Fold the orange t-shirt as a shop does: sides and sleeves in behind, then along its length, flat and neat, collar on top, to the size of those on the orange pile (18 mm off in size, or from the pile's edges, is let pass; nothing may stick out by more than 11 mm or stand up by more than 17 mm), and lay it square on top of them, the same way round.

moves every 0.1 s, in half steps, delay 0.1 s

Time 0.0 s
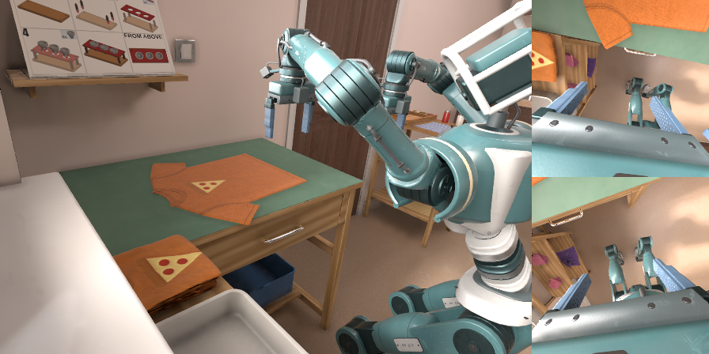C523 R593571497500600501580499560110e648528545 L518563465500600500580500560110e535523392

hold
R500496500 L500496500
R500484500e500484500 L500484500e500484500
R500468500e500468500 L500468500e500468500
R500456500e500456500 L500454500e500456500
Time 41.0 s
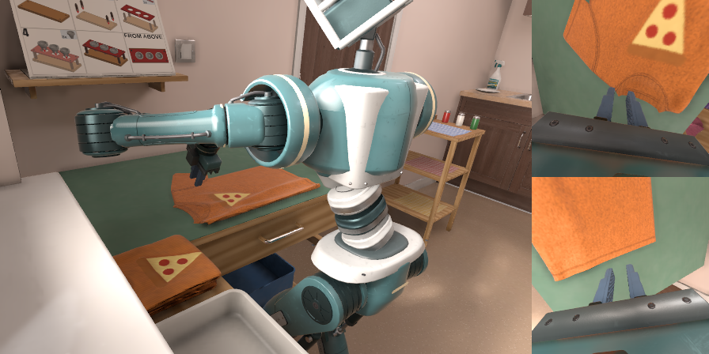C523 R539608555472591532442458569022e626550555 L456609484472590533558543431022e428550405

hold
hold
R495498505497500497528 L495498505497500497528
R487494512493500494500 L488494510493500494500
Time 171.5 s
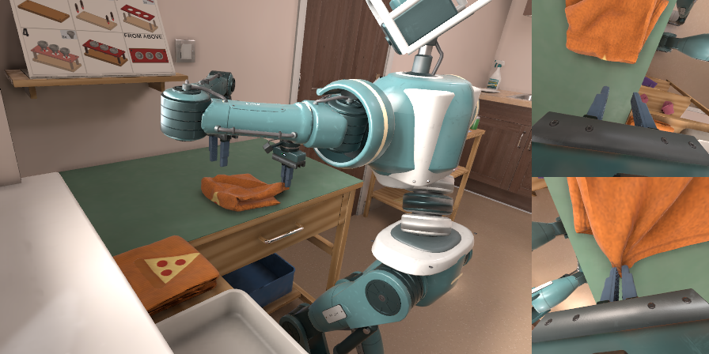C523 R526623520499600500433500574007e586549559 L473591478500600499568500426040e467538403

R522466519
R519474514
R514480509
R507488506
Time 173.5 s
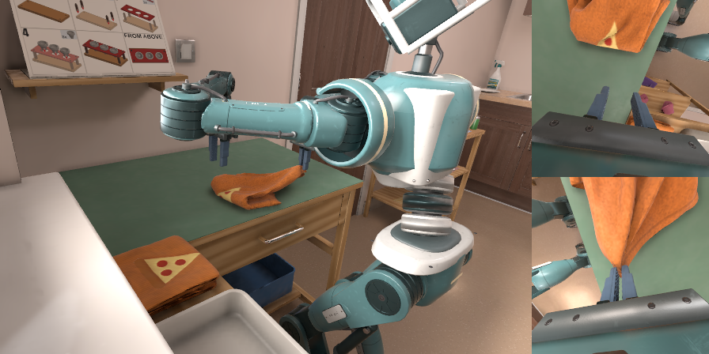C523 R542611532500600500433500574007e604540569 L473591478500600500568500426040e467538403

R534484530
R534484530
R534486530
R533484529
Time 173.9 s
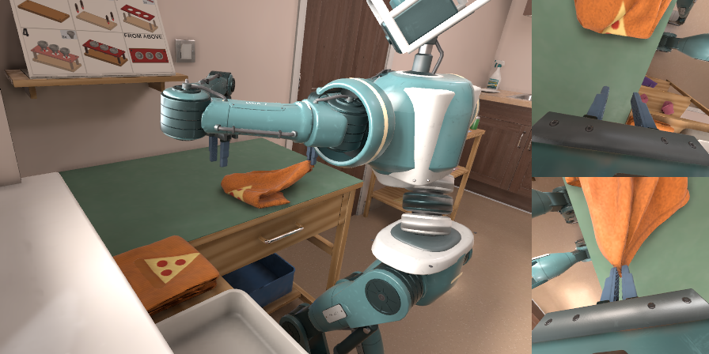C523 R549608538501600500433501574007e614539572 L473591477500600499568500426040e467538403

R533484529
R533484529
R534484530
R534484530e549488502
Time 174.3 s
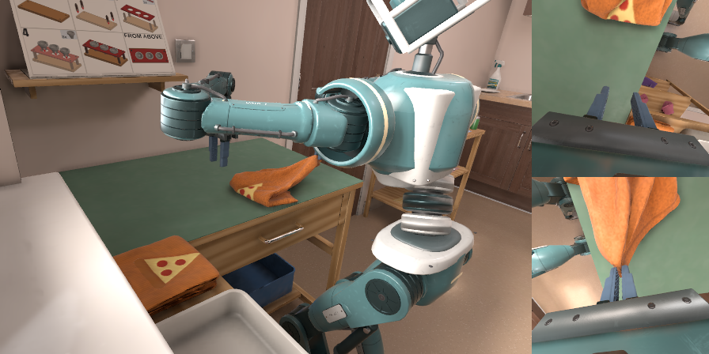C523 R556605544501600499433501574007e624538573 L473591478500600499568500426040e467538403

R534482530e549488500
R533482529e546488497
R533482529
R532482531
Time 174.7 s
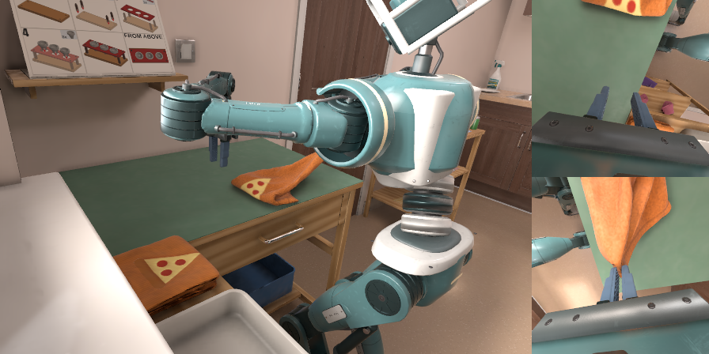C523 R563601550501600499433501574007e633536573 L473591478500600499568500426040e467539403

R534480532
R533482529
R533480529
R533480529
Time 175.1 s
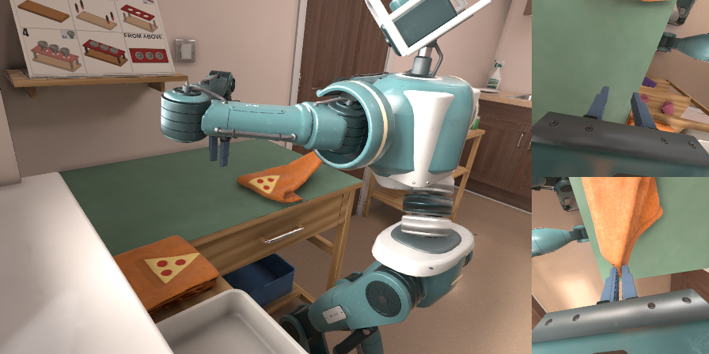C523 R570597557501600499433501574007e643535572 L473591478500600500568500426040e467539403

R532478531
R532480531
R532480531
R532478531
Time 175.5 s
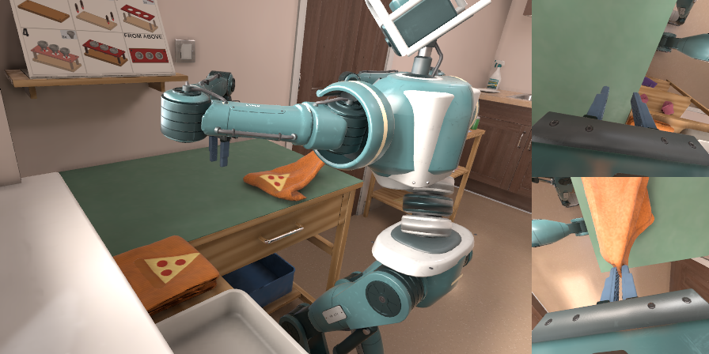C523 R577593563501600499433501574007e651535570 L473591478500600499568500426040e467539403

R532476531e533492489
R533478529
R527482526
R522484521
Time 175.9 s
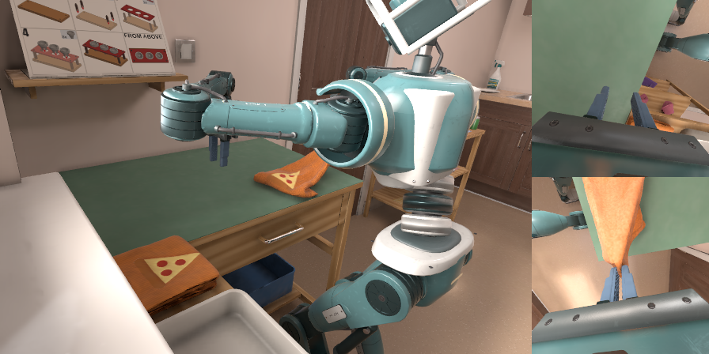C523 R584588570501600499433501574007e658534567 L473591478500600500568500426040e467538403

R517486516
R512490511
R507496508
hold
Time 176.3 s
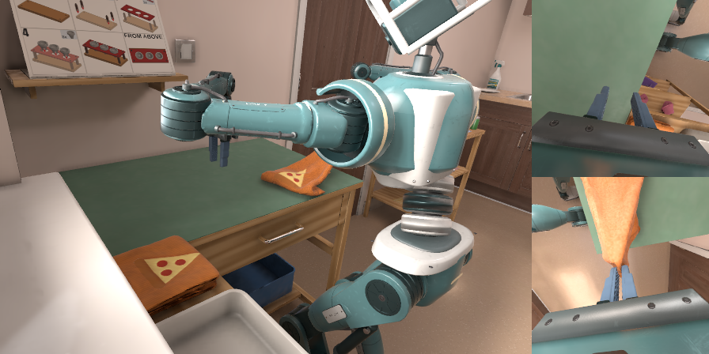C523 R588585573501600499433501574007e661534566 L473591477500600499568500426040e467538403

hold
hold
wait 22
R495490497500500502500
R487482493497500503500
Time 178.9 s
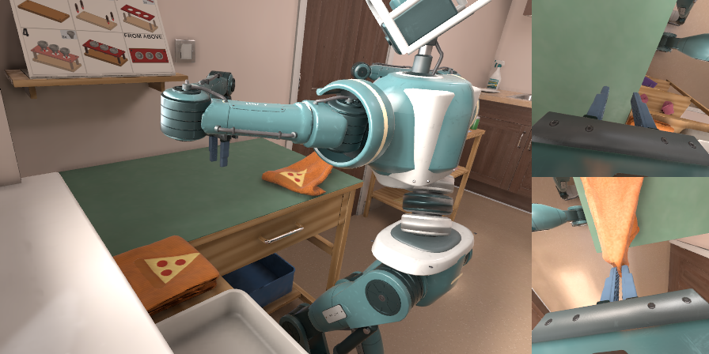C523 R588585574501600499433501574007e662534566 L473591478500600499568500426040e467538403

R480470490497500505500
R472462486494500507500
R465452482494500507500
R461444479492500509500
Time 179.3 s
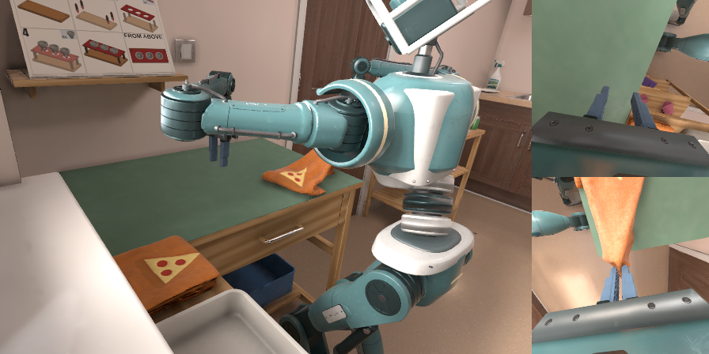C523 R584580572497600497433500574007e659533567 L473591478500600499568500426040e467538403

R458442479492500509500
R458442479492500509500e472472504
R458444479492500509500
R458444479492500510500
